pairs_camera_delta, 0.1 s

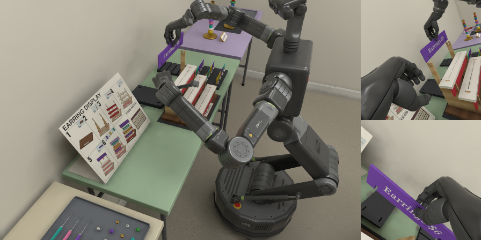R -45 -385 1443, -15 73 67, -96 -28 9, 2, tips 15 39 124, 21 56 126, 4 54 125, -13 51 122, -28 53 109. L -49 -138 1206, 4 27 96, 30 91 -27, 30, tips 15 -25 125, 21 -70 126, 4 -69 125, -13 -70 121, -28 -72 109. Base. Camera 977, 0 -75 -66

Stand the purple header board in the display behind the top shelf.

R: position x=+10 y=+7 z=-56 rotation rx=-0.3 ry=+0.3 rz=-0.6 grip=-2 thumb thumb_x=-2 thumb_y=+10 thumb_z=-4 index index_x=+0 index_y=-7 index_z=-3 middle middle_x=+0 middle_y=-2 middle_z=-2 ring ring_x=+1 ring_y=-2 ring_z=-1 little little_x=+0 little_y=+0 little_z=+0 | L: position x=+0 y=+0 z=+0 grip=+1 thumb thumb_x=+0 thumb_y=+0 thumb_z=+0 index index_x=+0 index_y=+0 index_z=-1 middle middle_x=+0 middle_y=+0 middle_z=+0 ring ring_x=+0 ring_y=+0 ring_z=+0 little little_x=+0 little_y=+0 little_z=+0 | base forward=+0 left=+0 turn_left=+0.0
